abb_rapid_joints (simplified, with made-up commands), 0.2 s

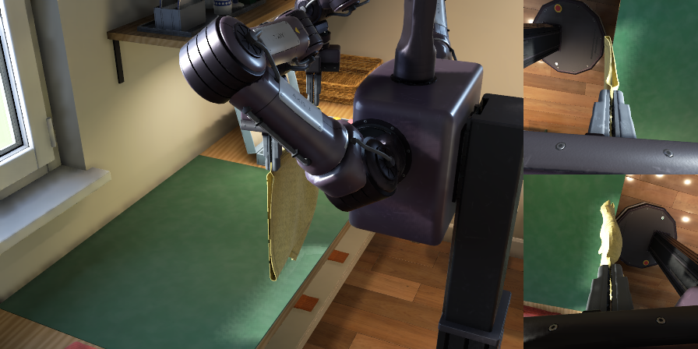R joints 162 44 -115 131 -80 56 62, 312 -162 440, 0 0 -100, -95 -32 0, 2. L joints 147 35 -101 134 -72 49 107, 292 87 398, 0 0 -100, 100 9 0, 2. Torso joints 786. Base. Camera -205 1085 954, 41 -79 -46, -89 -45 -2
T_ROB_R: MoveAbsJ [162.0,43.8,-114.8,130.7,-80.2,55.6,61.6], v10, fine, tool0;
T_ROB_R: g_MoveTo 2.2;
T_ROB_L: MoveAbsJ [147.0,34.9,-100.7,133.6,-71.9,49.0,107.5], v10, fine, tool0;
T_ROB_L: g_MoveTo 2.5;
Set_torso [786.1];
Set_base [0.0,0.0,0.0];

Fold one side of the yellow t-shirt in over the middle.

T_ROB_R: MoveAbsJ [161.2,43.6,-115.3,130.3,-79.9,54.6,61.4], v20, fine, tool0;
T_ROB_R: g_MoveTo 0.0;
T_ROB_L: MoveAbsJ [146.3,34.6,-101.6,133.2,-71.7,47.9,106.4], v20, fine, tool0;
T_ROB_L: g_MoveTo 0.0;
Set_base [0.0,-0.1,0.0];
